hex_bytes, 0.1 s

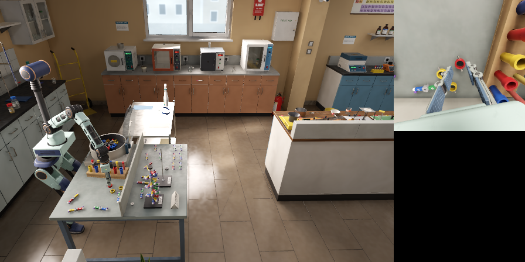R -660 1294 1430, 1 100 0, -29 0 96, 40. Base. Camera 1351, 1 51 86, 100 -1 0

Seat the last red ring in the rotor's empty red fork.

80480883280180081CB5B800800800
